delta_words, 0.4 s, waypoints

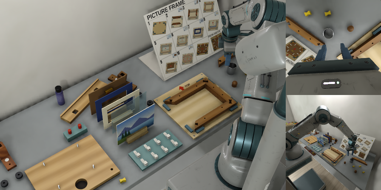R 369 1126 1268, 7 100 5, -7 5 -100, 43. Base. Camera 1224, 0 73 68, 100 0 0

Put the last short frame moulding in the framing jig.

R right 25 down 3 away 71 ccw 27 tipright 4 B500500500
